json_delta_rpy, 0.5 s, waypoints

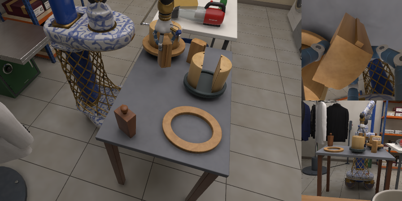R 424 -54 960, 0 4 -100, -86 -51 -2, 56, tips 0 -45 147, 26 18 145, -24 18 145. Base. Camera 579 -902 1540, -15 62 -77, 96 27 3

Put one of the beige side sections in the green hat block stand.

{"arm": {"position": {"x": 9.0, "y": -5.6, "z": 11.7}, "rotation": {"roll": 0.0, "pitch": -0.4, "yaw": 9.3}, "grip": 0.29, "thumb": {"thumb_x": 0.0, "thumb_y": 26.4, "thumb_z": -6.3}, "index": {"index_x": -7.3, "index_y": -20.5, "index_z": -5.9}, "middle": {"middle_x": 5.9, "middle_y": -19.4, "middle_z": -5.4}}, "base": {"forward": 0.3, "left": 0.1, "turn_left": 0.0}}
